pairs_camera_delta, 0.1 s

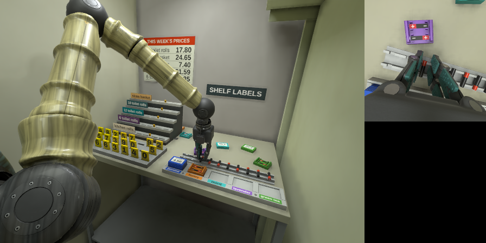R 97 147 769, 6 85 52, 92 16 -36, 22. Camera 1249, 4 -95 -30

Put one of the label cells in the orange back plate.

position x=-1 y=+5 z=+1 rotation rx=+0.1 ry=+0.0 rz=-0.1
